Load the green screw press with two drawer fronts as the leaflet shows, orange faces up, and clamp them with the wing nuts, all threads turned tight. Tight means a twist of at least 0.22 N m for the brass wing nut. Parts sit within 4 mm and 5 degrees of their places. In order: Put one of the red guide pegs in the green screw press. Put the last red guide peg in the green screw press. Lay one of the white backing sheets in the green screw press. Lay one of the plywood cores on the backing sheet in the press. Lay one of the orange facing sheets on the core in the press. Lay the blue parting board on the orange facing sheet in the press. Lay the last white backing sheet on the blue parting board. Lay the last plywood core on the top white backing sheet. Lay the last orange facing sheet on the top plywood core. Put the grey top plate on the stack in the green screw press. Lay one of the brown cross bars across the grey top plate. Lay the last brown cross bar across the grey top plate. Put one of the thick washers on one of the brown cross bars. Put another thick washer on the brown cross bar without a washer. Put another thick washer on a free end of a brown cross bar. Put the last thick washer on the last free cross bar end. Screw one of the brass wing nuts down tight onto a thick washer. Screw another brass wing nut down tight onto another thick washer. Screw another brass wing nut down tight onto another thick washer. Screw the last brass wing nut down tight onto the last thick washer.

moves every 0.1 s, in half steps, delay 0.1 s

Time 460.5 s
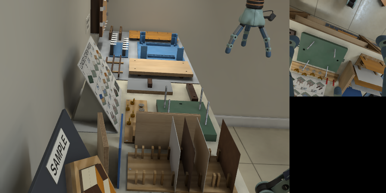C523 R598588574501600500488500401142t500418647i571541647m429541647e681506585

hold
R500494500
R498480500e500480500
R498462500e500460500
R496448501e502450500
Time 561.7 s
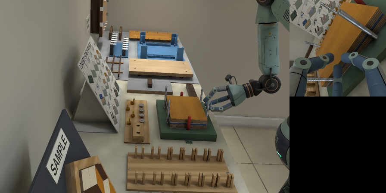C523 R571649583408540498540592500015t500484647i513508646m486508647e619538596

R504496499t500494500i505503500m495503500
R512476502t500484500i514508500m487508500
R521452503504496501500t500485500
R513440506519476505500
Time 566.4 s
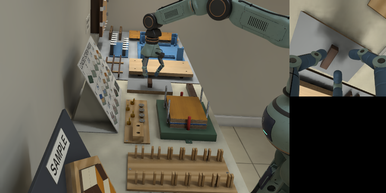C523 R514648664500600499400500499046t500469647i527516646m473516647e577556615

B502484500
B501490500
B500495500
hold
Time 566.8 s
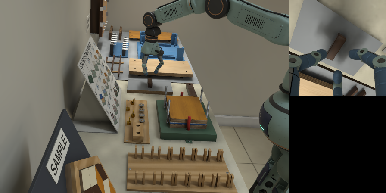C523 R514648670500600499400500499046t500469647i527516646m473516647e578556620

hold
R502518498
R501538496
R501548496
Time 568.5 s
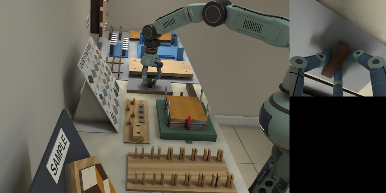C523 R514663669500600500400500499030t500477647i519512647m481512647e576564621

Rt500507497i494495497m508494496
Rt500518492i482488490m520487489
Rt500527487i473483481m530481481
R500496500t500529484i474481479m527480479
R500490500t500529484i483481485m517480485
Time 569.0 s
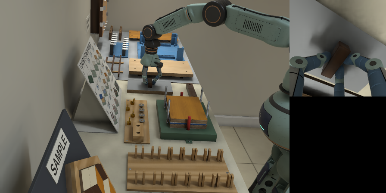C523 R514663669501600500400501499015t500479646i507511642m494510642e576564621

R500470500t500526486i489482489m511481488
R502448498t500525487i491482491m509481490
R505430483500488502500i493483492m508481491
R511422464502474502500i494483493m506481492
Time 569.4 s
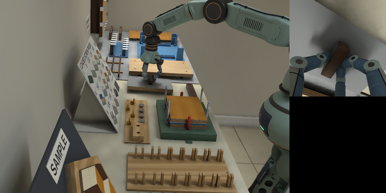C523 R514653668500600500400500495014t500478647i507510642m494510642e577555619

R516424437500464500500t500524487i496483493m505482492
R523430415497458496500t500524488i497483494m503482494
R529434400495456497500t500523488i499484495m501482494
R534434391495456497500i500484496m500483496
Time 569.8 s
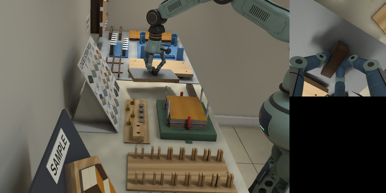C523 R518640654500600499405500470014t500477647i507509642m494509643e581533609

R537438387496456499500i501484496m499483495
R539444387496454499500m499483496
R543454386498450498500
R544466384500448498500i502484496m498483496
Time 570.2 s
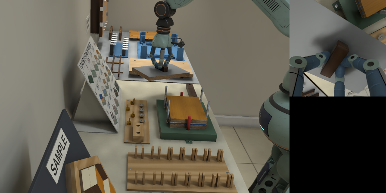C523 R526628630501600497420499440014t500477647i508508643m494508643e590514595

R548476381500446498500
R550486381500442498500
R552494382500438498500
R554498382500436498500
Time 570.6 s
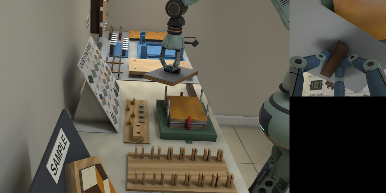C523 R537624604502600499452500412014t500476647i508508643m493508643e598503581

R555500388500436500500
R551502401500436502500
R531514442501456504500t500526487
R512524476498478502500
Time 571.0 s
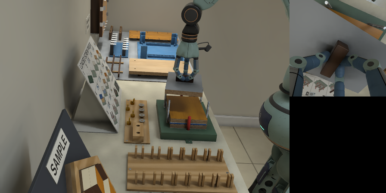C523 R549625582500600501499501400014t500476647i508508643m494508643e605497572

R501518496498492500500
hold
hold
hold
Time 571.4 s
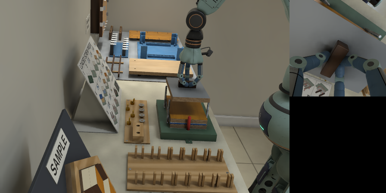C523 R549628581500600500503500400014t500476647i508508643m493508643e604498572

R500500502502502500500
R502504502504504499500
R504506501504504499500
R504508501504502499500i502485497
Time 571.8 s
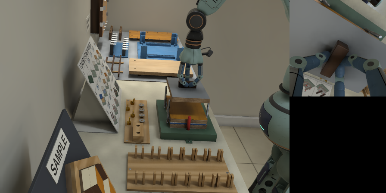C523 R549629581500600502501502400014t500476647i508508643m493508643e603498572

R502508500
R502508500
R500508500
R500508500
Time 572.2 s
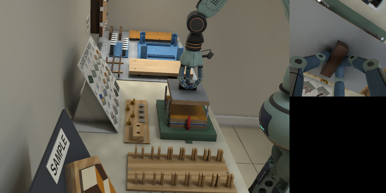C523 R550631581500600503500503400014t500476647i508508643m493508643e601499572

R500504500t500525487m497484496
hold
hold
R502514500
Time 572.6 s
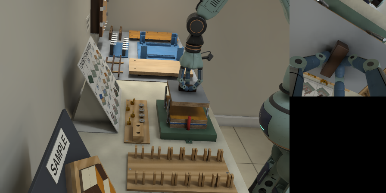C523 R550632581500600503500503400015t500476647i508508643m493508643e601500572

R500532500
R500540500
R500538500
R500532500
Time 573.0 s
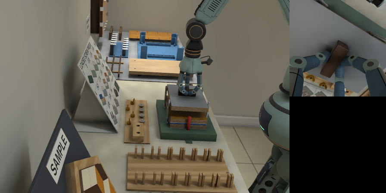C523 R550639581501600503500503400015t500476647i508508643m493508643e595504573

R500524500
R500516500
R502514500
R500508500
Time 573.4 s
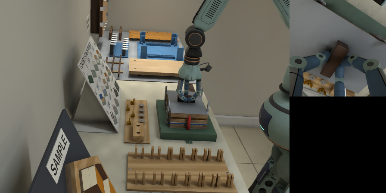C523 R550644581500600503500503400015t500476647i508508643m493508643e592506573

hold
Rt500526486m498483496
hold
R500502500t500521490i499491497m501490497
Rt500507497i500496499m500496499
R500500500t500499500i501500500m499500500
Rt500497500i503501500m497501500
Rt500495500i505502501m495502501
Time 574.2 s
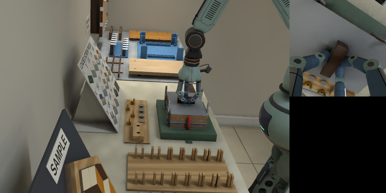C523 R550645581500600503500503400018t500474647i508509643m493509643e591506573

Rt500484499i522510502m477510502
R500494502i524510503m473511503
R500474502t500493499i518507502m480508502
R501456504500504500500t500501500i508503502m491503502
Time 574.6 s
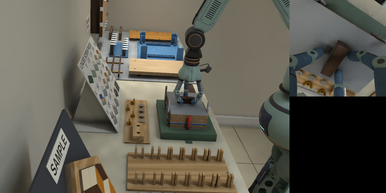C523 R550641582500600503500503400059t500460646i531518646m469519646e593505573

R504452526500524500500m498500501
R507460556498546500500
R512484589498562498500
R518506613499570494500
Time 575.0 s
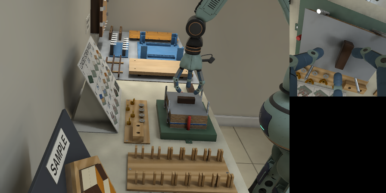C523 R551635593501600502470502405059t500463647i532519647m468519647e599502578

R521520620499570494500
R523524620499568496500
R525530620502568500500
R525532622502566500500
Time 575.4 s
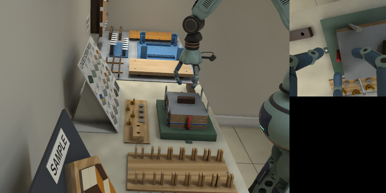C523 R556640619504600499426503432058t500463647i532519647m468519647e597507593

R527534617502564500500
R528538615504564501500
R528540611505560503500
R529538607505556503500
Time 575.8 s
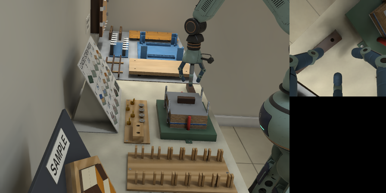C523 R563649647503600498402502479058t500463647i532519647m468519647e597515609

R523528583505544503500
R515518556505530503500
R506508527502516502500
hold
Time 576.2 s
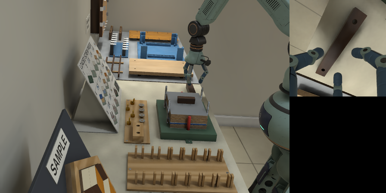C523 R566653657501600499400501499058t500463647i532519647m468519647e598521617

R500500500
hold
R500504498
R497520496502498502500
R495536495
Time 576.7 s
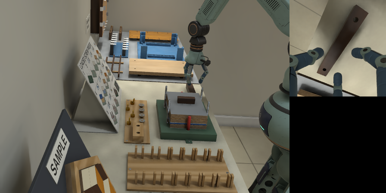C523 R566653657501600500400501498058t500463647i532519647m468519647e598522617

R495544495
R497546496
R498540498
R500534498
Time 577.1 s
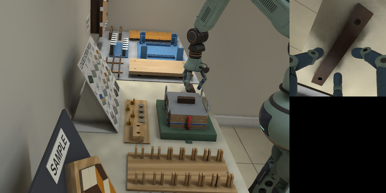C523 R565664656500600501400501498058t500463647i532519647m468519647e594528620

R500522500
hold
hold
hold
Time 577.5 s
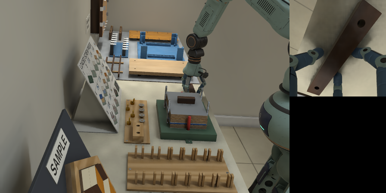C523 R565666656500600501400500498058t500463647i532519647m468519647e593530621

hold
Rt500506500i495496500m505497500
R500502500t500512500i490494500m511494500
Rt500512500i490494500
Rt500507498i491495497m509495497
Rt500515493i481488490m519489490
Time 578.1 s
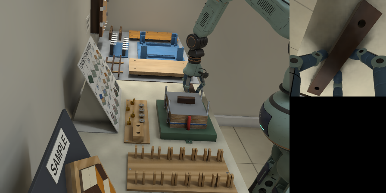C523 R565667656500600501400500498040t500472647i524515647m476515647e593530621

Rt500524488i472482482m527482483
Rt500526487
Rt500527486i485483489m514483490
R500498500t500524488i488485490m512485490
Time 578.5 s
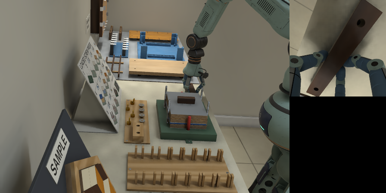C523 R565667656500600501400500498021t500472646i506512640m493512640e593530621

R500490500t500522490i492486493m508487493
R500468500t500521491i494487494m507488494
R499446494500494502500t500520492i495488495m505488495
R496428472500474502500t500519492i496488495m504489495
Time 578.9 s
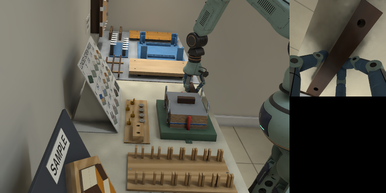C523 R565662656500600501400500497021t500472646i506513640m493513640e595525619

R487420445502450500500t500518492i497489496m504489496
R478420414502432498500t500518493m503490497
R473426395500424498500t500517493i498489497m502490497
R470430385498422498500
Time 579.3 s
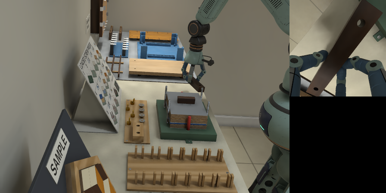C523 R561646642499600502409500458022t500472646i506512640m493513641e599511604

R469434383498418498500i498490497
R467438380500414500500m502490497
R467448378500412500500t500516493i499490497
R467466382498412500500
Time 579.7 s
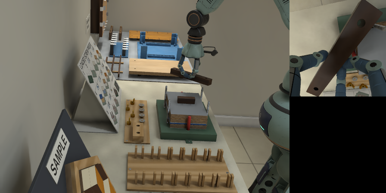C523 R554630613499600502459501409022t500472646i507512640m493512641e603501586

R469486394498418500500
R479508430498442500500
R491524471498470500500t500518493i497490496m503490496
R497520494498488500500
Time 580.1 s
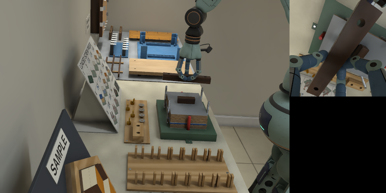C523 R550630598498600500500500400022t500472646i507512640m493512641e602500580

R498508500i496489496m504490496
hold
hold
hold
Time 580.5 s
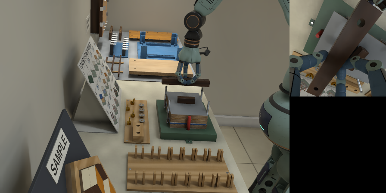C523 R549632598498600500503500400022t500472646i507512640m493512641e601501580

R500502502504502499500
R498506502508502499500
R498508500508500499500
R498508502508500499500i497490497m503490497
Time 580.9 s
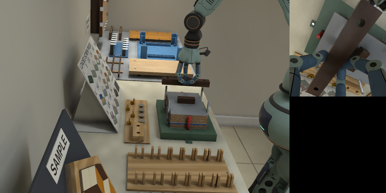C523 R549633598499600503502503400022t500472646i507512640m493512641e600501579

R500508502
R500510502504502499500
R500510502
R500508500t500517494i498490497m502491497
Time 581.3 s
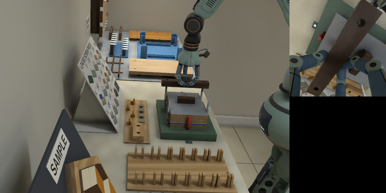C523 R549635599499600507501507400022t500472646i507512641m493512641e598502579

R500508500
R500508500t500516494i499491498m501491498
Rt500515494i500492498m500492498
Rt500514495i501492499m499493499
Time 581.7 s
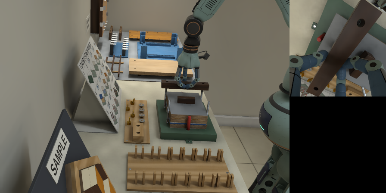C523 R549637599499600507501507400022t500472646i507512641m492512641e597503580

Rt500513495i502493499m498493499
hold
R500502500
R500518500i501492499m499493499
R500532500t500515494i499492498m501492498
R500532500i499491498
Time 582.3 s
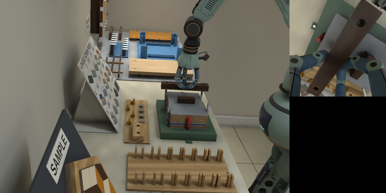C523 R549640599500600507501507400022t500472646i507512641m492512641e595505580

R500524500
R502520500
R502516500
R500510500
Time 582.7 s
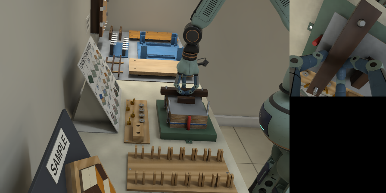C523 R549645599500600507501507400022t500472646i507512641m492512641e592508581

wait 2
Rt500508497i500496499m500496499
R500500500t500501500i499500500m501500500
Rt500498500i502501500m498501500
Rt500496500i504502501m496502501
Rt500493500i514505503m487504503
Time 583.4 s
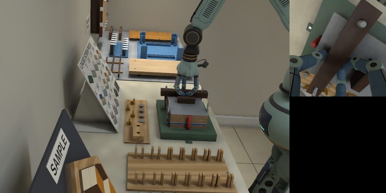C523 R549645599499600507501507400026t500469647i508514641m491514641e591508581

R500496500t500493500i519504505m482504505
R500474500t500498500
R497452496500504502500t500502500i510501503m490501503
R483450484502522510500i505500501m495500501
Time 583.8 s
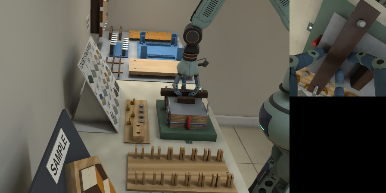C523 R549642599499600507501507400048t500464647i525517645m475517645e595505580

R465460469501544516500i503500501m497500501
R440472453496558523500
R419478438492562528500
R408486431488562528500i501500500m499500500
